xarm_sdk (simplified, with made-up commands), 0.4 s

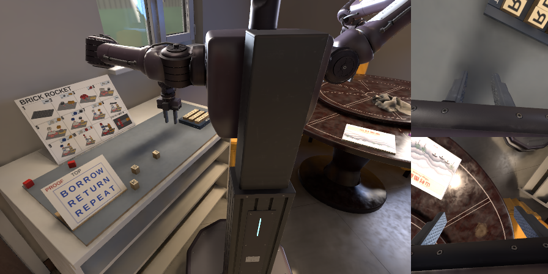R 398 -466 279, 0 0 -100, 0 100 0, 110. L 419 318 71, 0 0 -100, -29 -96 0, 38. Base. Camera -552 161 582, 84 -2 -53, -3 -100 -1
right.set_servo_cartesian([398.4, -466.3, 279.3, 179.9, -0.1, 180.0])
right.set_gripper_position(850)
left.set_servo_cartesian([418.7, 318.0, 70.9, 179.8, 0.0, -17.2])
left.set_gripper_position(293)
base.move(0.0, 0.0, 0.0)

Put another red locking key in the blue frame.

right.set_servo_cartesian([398.4, -465.9, 279.3, 179.9, -0.1, 180.0])
left.set_servo_cartesian([360.4, 400.8, 70.8, 180.0, 0.2, -6.7])
